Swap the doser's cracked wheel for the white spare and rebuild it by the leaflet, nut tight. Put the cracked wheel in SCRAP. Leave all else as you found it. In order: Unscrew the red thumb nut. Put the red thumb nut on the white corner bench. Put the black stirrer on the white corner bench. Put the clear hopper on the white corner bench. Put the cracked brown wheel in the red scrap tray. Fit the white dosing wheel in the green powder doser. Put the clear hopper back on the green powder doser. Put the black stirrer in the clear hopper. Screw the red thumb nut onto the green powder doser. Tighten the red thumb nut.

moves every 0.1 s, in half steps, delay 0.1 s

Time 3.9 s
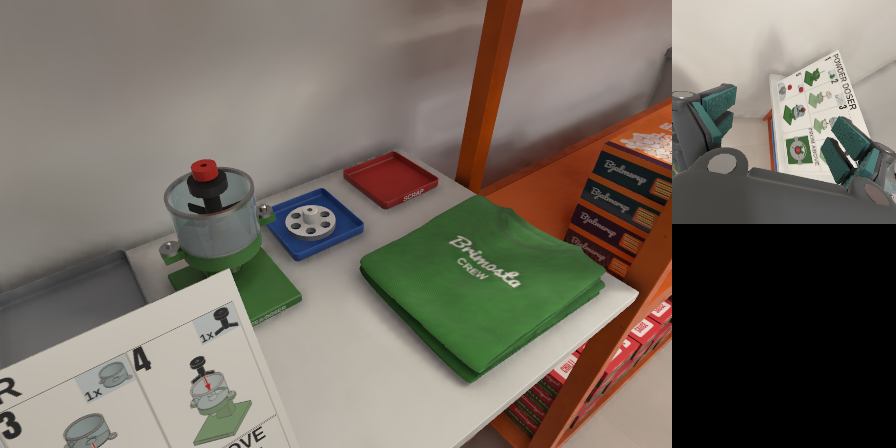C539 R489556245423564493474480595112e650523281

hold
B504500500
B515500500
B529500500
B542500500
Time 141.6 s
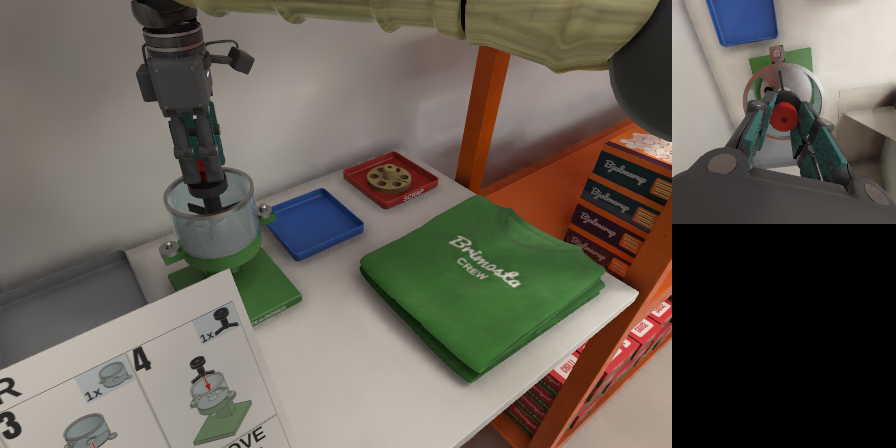C539 R452577378500600500515500401031e557523317

hold
hold
R500502500500500500511
hold
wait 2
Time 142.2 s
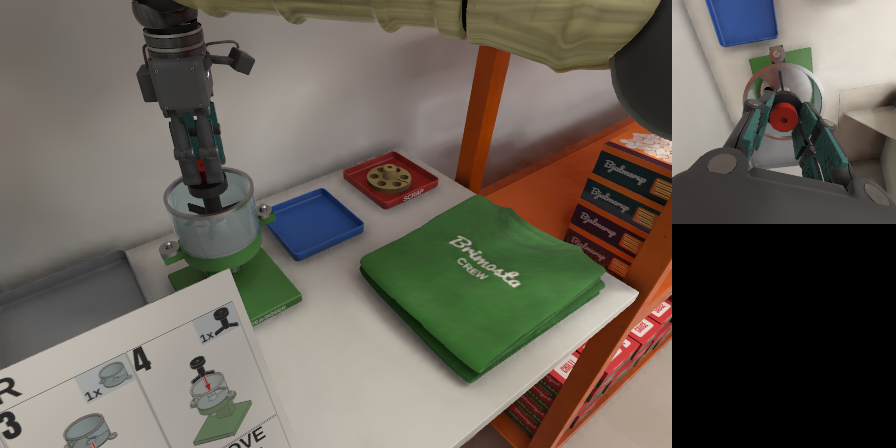C539 R453578378500600500515500401042e557523317

R501498498500492500500
R501500498500456500500
R500500500500418500500
R499500502500400500500
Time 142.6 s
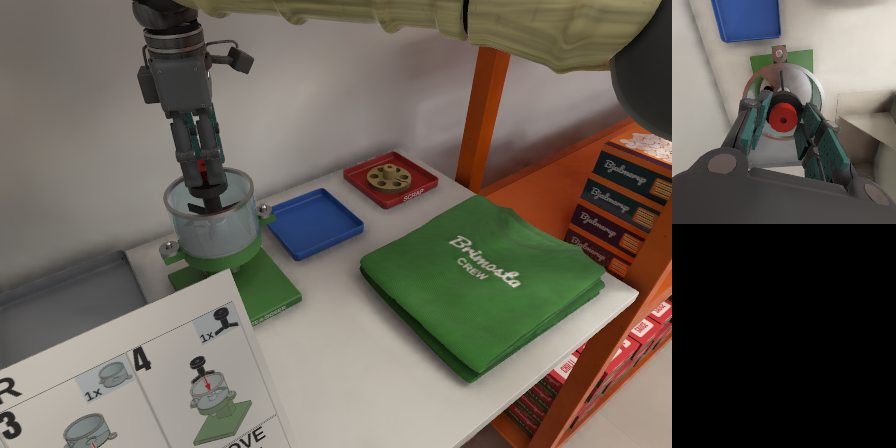C539 R453578377500600500537500407042e559525320

R498500499500396500500
R499500497502396501500
R500500500502396501500
R500500500500396500500
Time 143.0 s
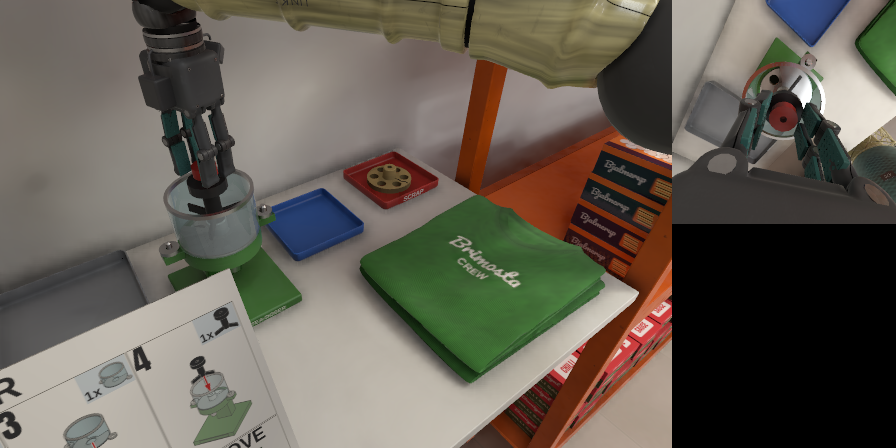C539 R452578377500600500592500460042e561530326

R498500499500398500500e503520517
R498500499502398501500
R501498498502396501500
R500500500500396500500
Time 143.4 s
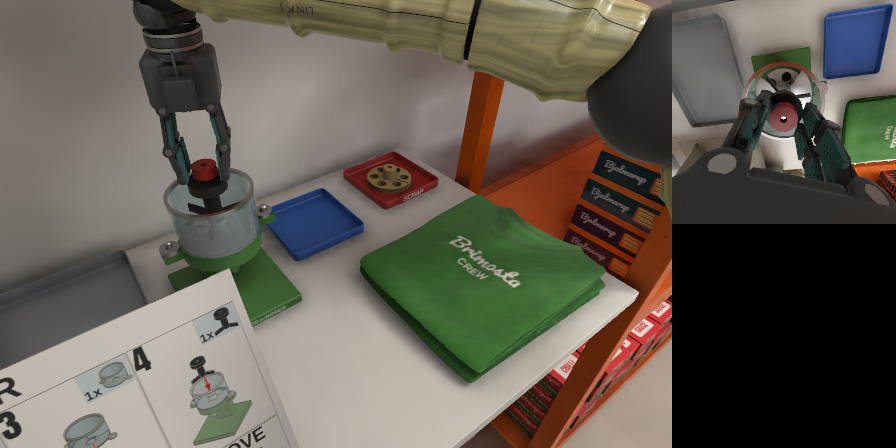C539 R452577377500600500593500536042e562535330

R500502500500396500500
R501502498500398500500
R500500500502398501500
R500500500502396501500
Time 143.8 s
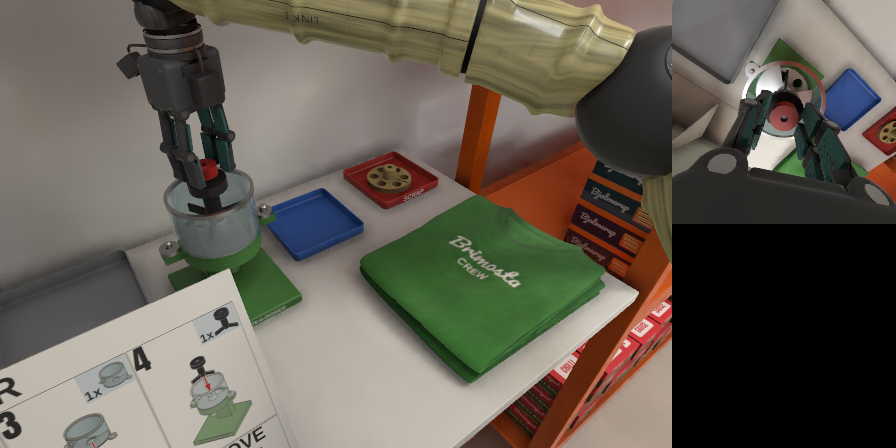C539 R453578377500600500541500591042e563540334

R498500499501396498500
R498498499501398498500
R498500499500396500500
R500500500500396500500
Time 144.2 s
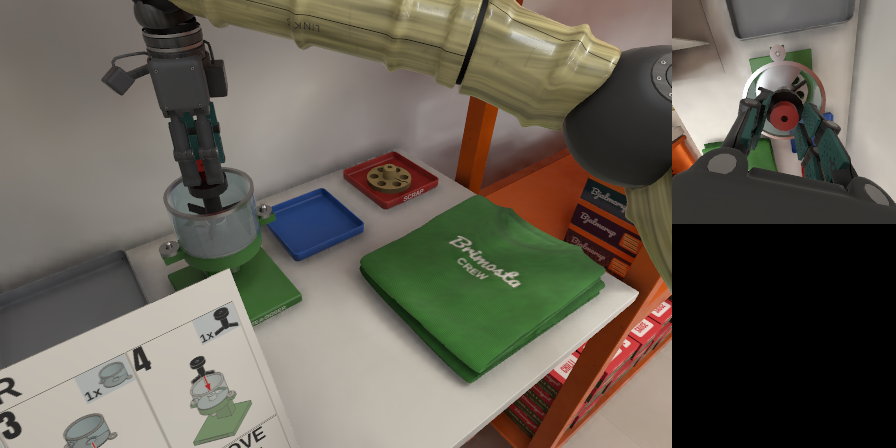C539 R452577377500600500465500594042e563545337

R500500500500396500500
R499500497500398500500
R498500499502398501500
R500500500502396501500
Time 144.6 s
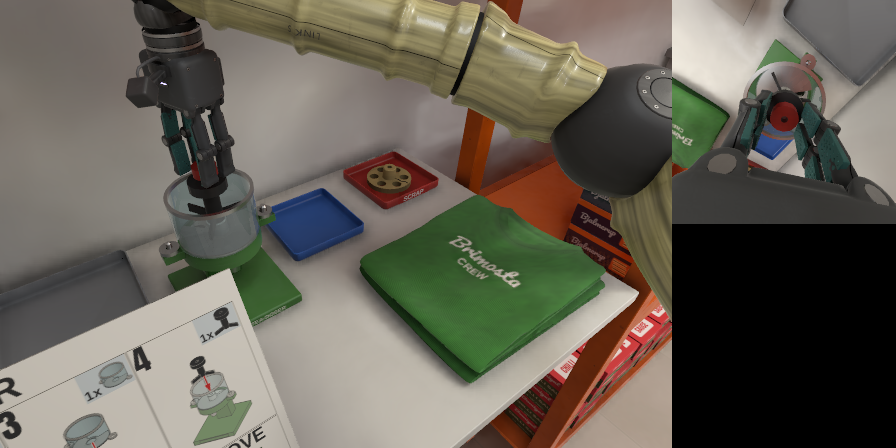C539 R452577377500600500409500542042e563549339

R500500500500396500500
R500500500501396498500
R498500499501404498500
R501500498500440500500
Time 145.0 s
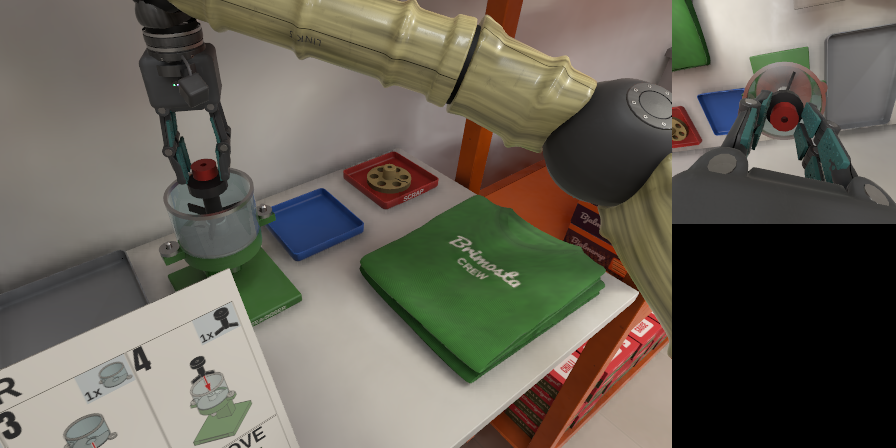C539 R452578377500600500406500466042e562553341

hold
hold
R498500499500500500478
hold
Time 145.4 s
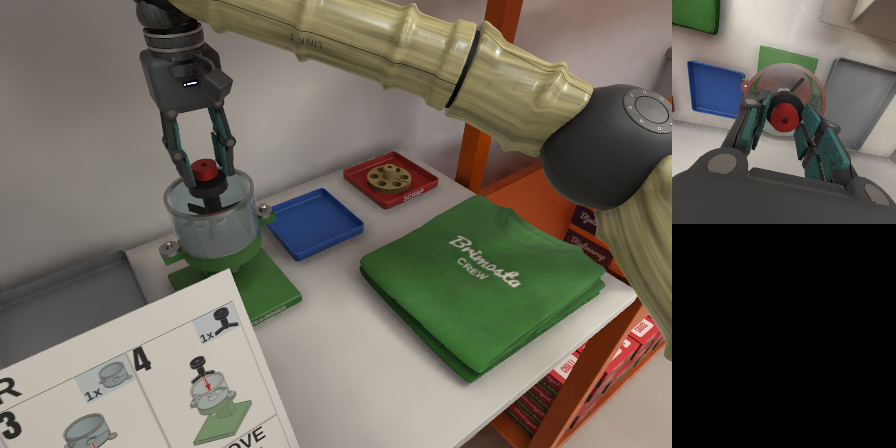C539 R452577377500600500414500450042e563553341

hold
hold
hold
hold
R500500500500544500500e503474488
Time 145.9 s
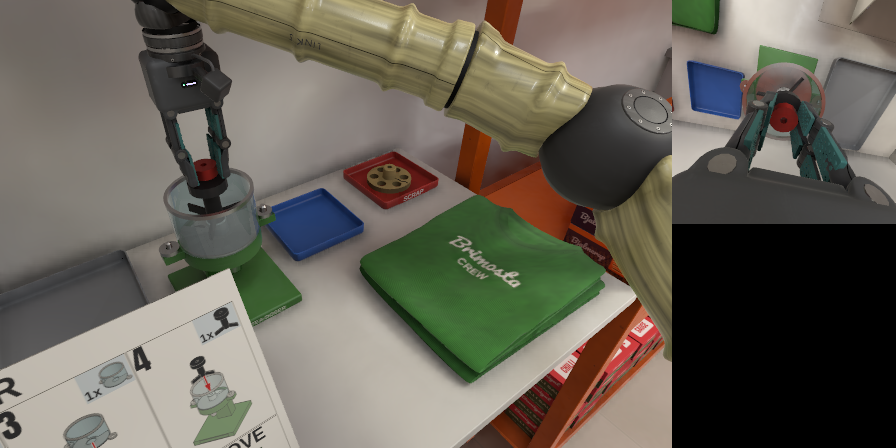C539 R452578377500600500414500450031e562553341

R500500500500588500500
R500500500500606500500
R500500500498606499500
R500500500498606499500
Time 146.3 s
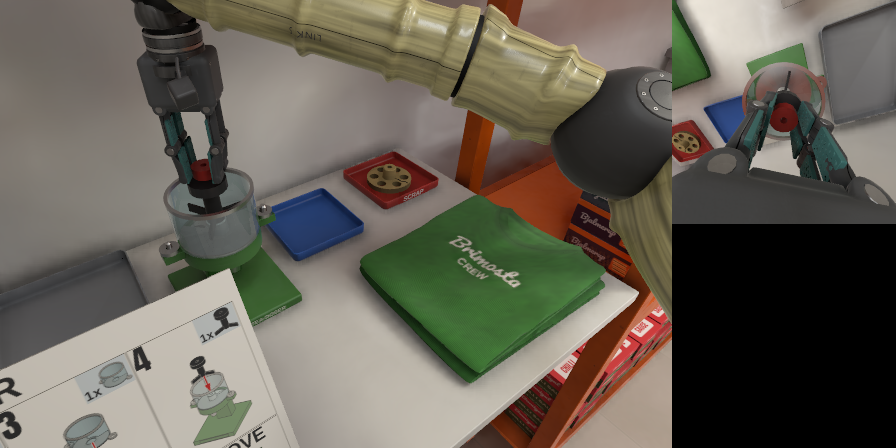C539 R452578377500600500400500509031e563549339

R502500501498606499500
R502500501498604499500
R502500501498606499500
R503500499499606497500
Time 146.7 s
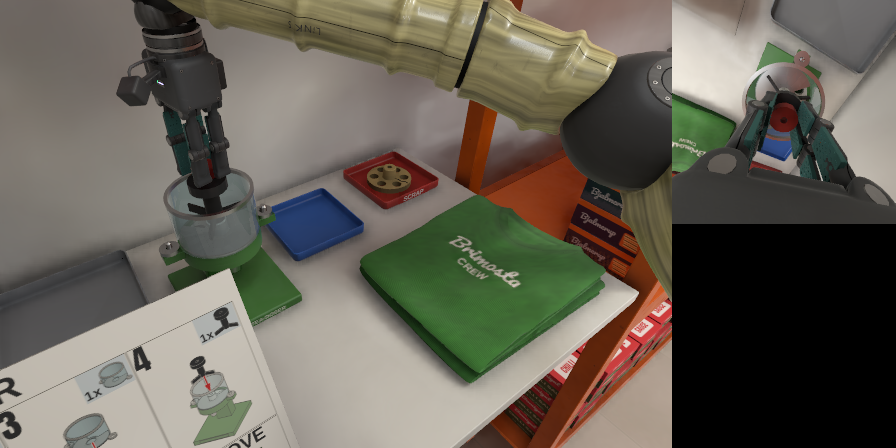C539 R452578377499600500445499583031e563544336

R503500499499606497500
R503500499498604499500
R503500499498604499500
R503500499497606498500
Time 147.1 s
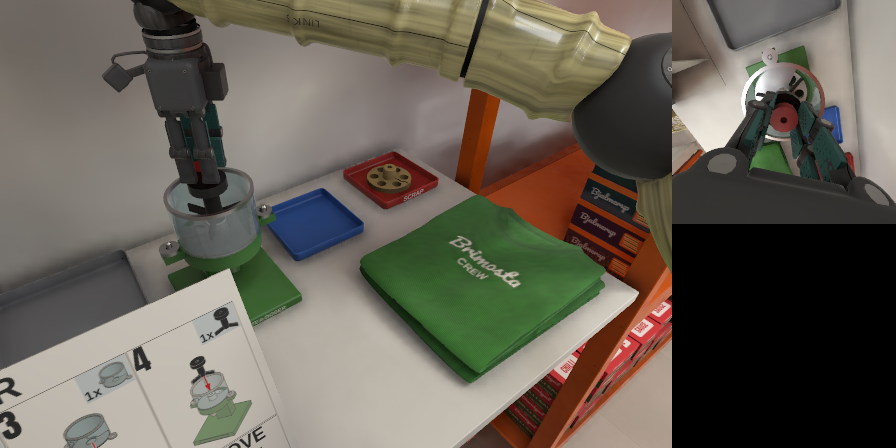C539 R452578377499600501521499598031e563539333

R503500499497606498500
R504500498498606499500e496472478
R504500498498606499500
R504500498498606499500
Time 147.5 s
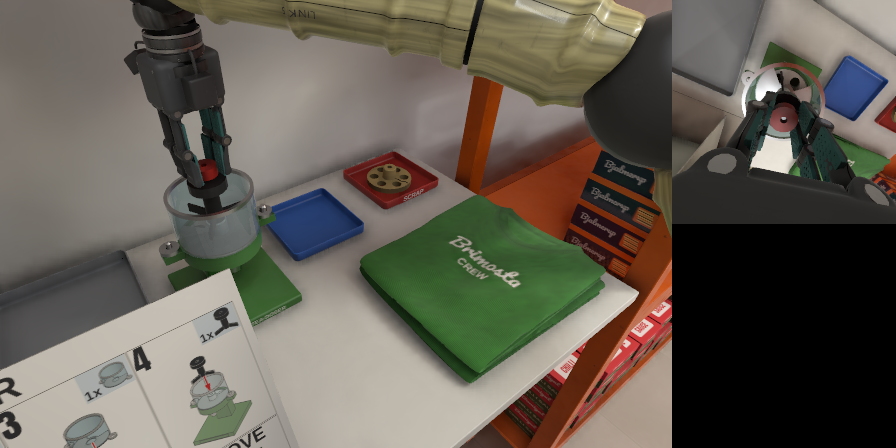C539 R452578378500600501585500553031e562534328

R502500497498606499500
R501500498497608501500
R501500498497610501500
R501500498498612499500
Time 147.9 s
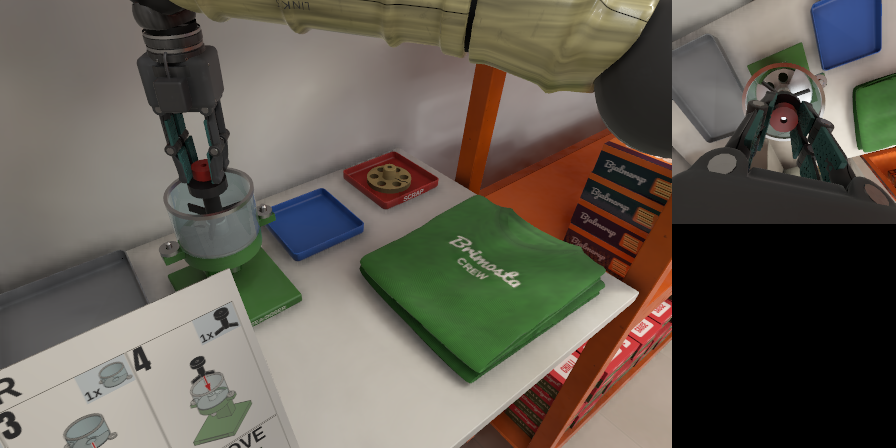C539 R452578378500600500597500475031e560529324

R501500498498612499500e488470468
R501500498498610499500
R501500498498610499500
R501500498498598499500
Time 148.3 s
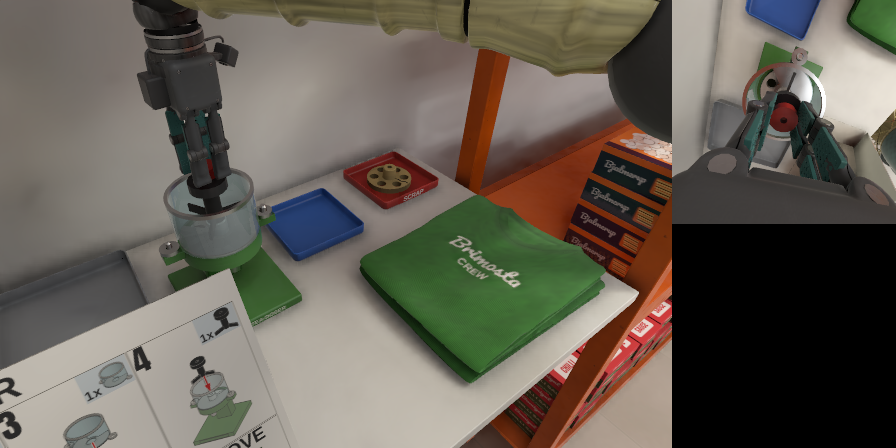C539 R453578378499600500547501412030e558523317

R501500498499556497500
R501500498501520498500
hold
hold
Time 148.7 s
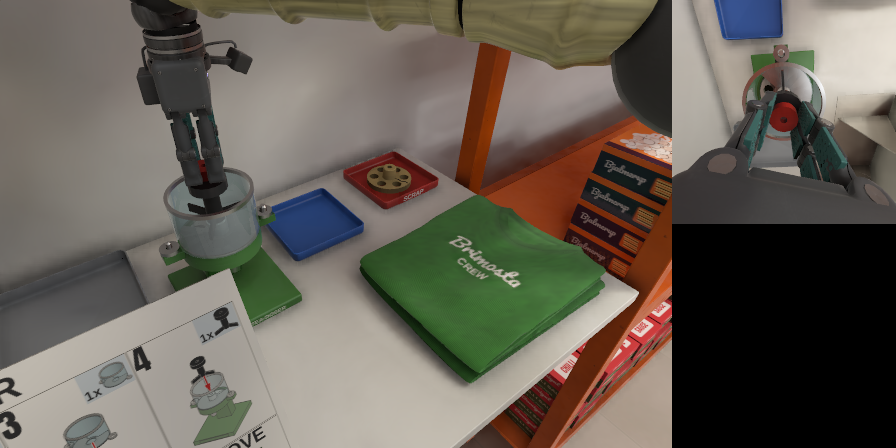C539 R452578378500600500524500403031e556522315

R500500500500502500519
hold
hold
hold
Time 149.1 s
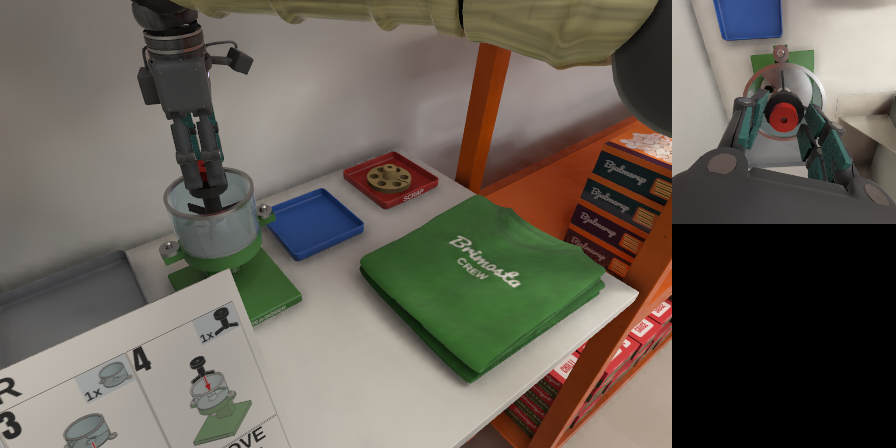C539 R453578378500600500523500403051e556522315

hold
hold
R501488498
R501474498500500500503e505504503
R506458494505496503503e524500511
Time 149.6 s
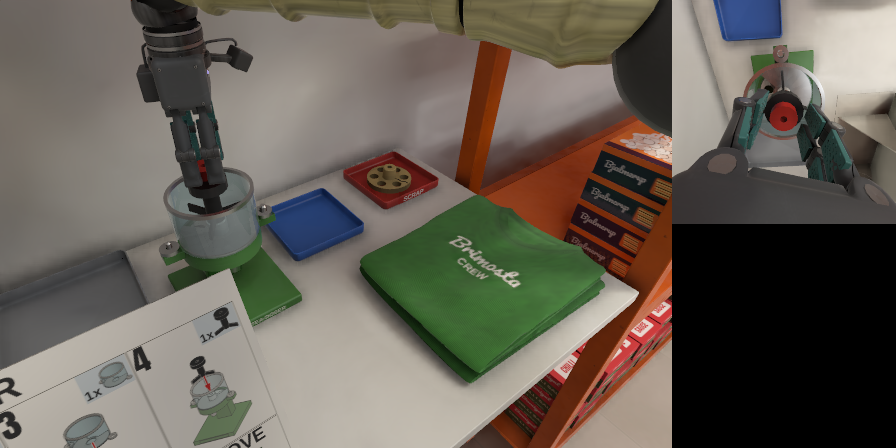C539 R453576377500600500523500403050e556521315

R512454489511490505505e543486505
R521462480518484510500
R525478473524480511505
R528488473525480512500
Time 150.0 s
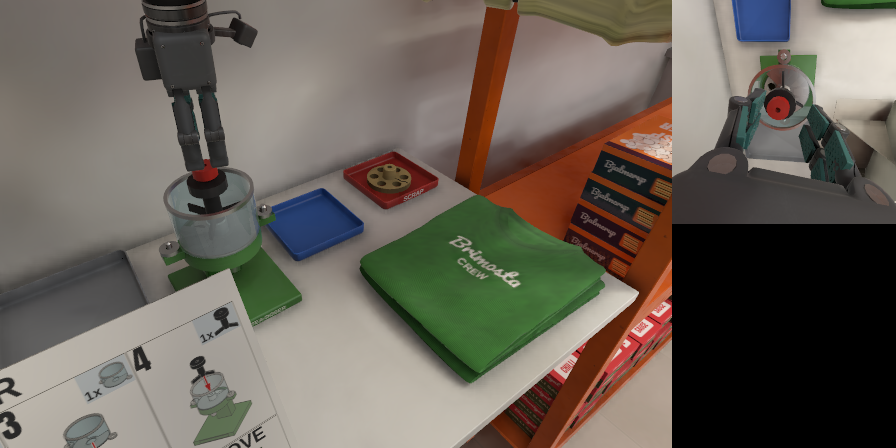C539 R456568375494599510532512406060e565518315

R527490475524480514504
R525490473524478514500
R526490472524478514504
R526490472524478514500
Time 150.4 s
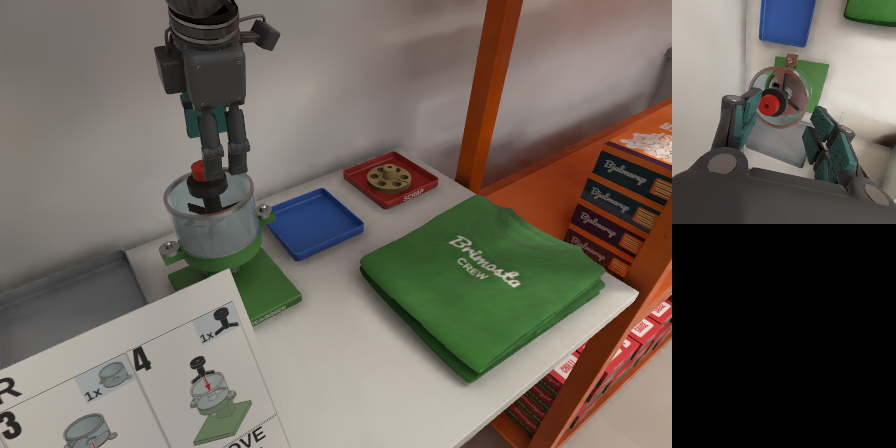C539 R462566368480593529545535418070e587507309

R525490473524478511504
R525490473524478511500
R525490473524480514504
R528490473524480514500
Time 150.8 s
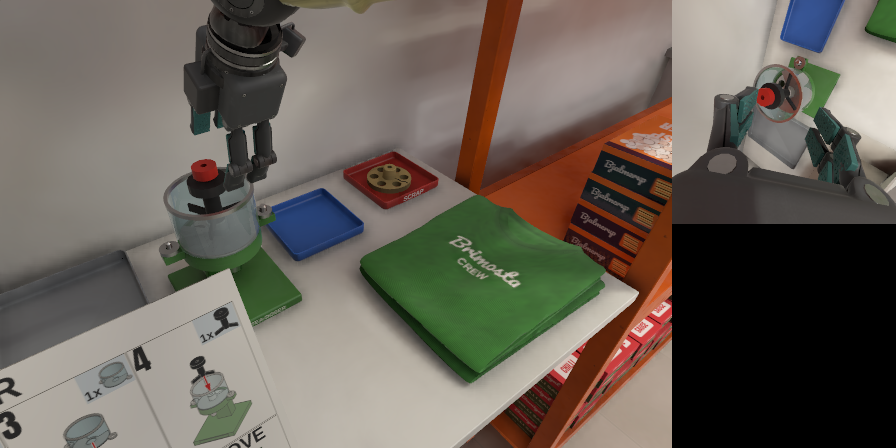C539 R468564363465584541553554435078e602502303

R527492475523480513500
R520494477519482511500
R515494481516486508500
R508496488509492504500
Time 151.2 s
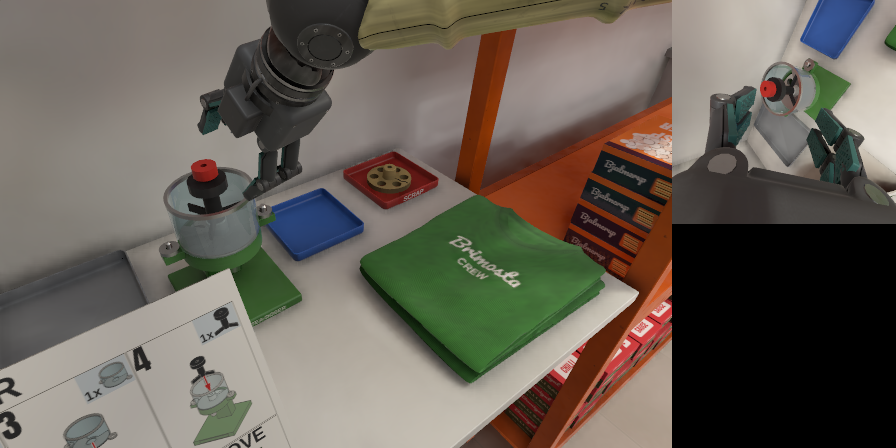C539 R472562358453574548555567451078e615500299

R502498497502496501503
hold
hold
hold
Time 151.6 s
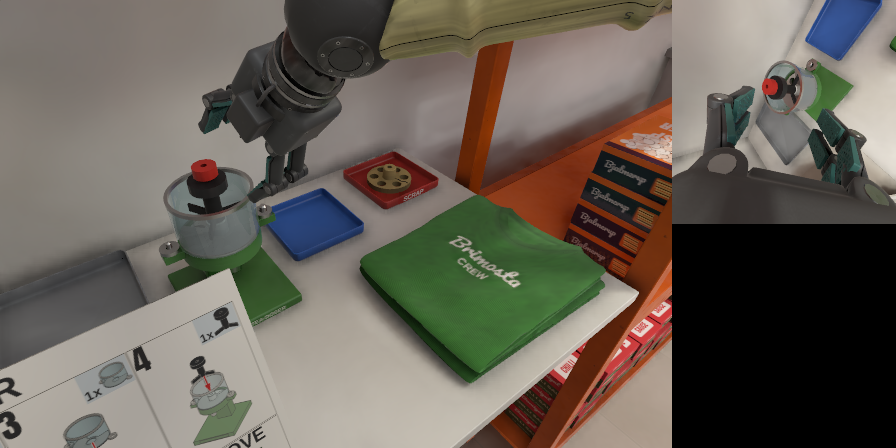C539 R473562358451573548556568453081e616501299

hold
hold
hold
hold
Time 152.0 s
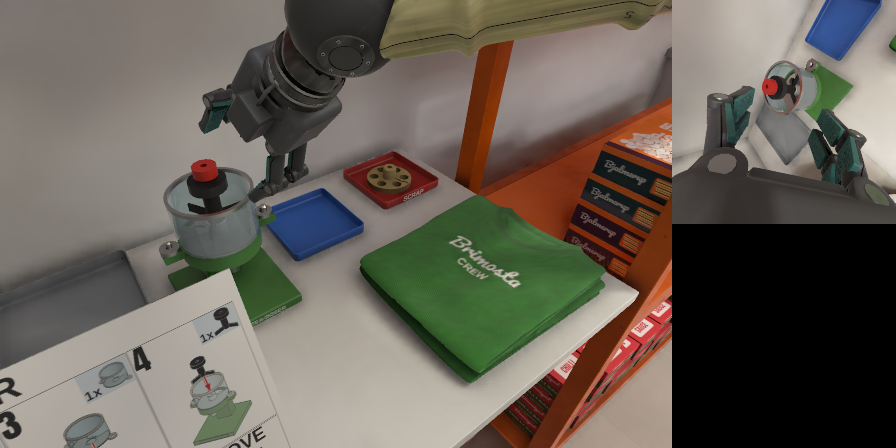C539 R473562357451573548556568453081e616501299

hold
hold
hold
hold
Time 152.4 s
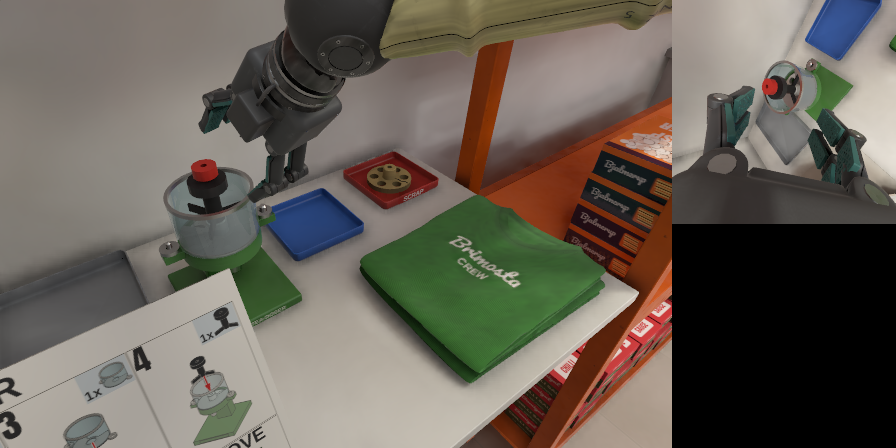C539 R473562357451573548556568453081e616501299

done
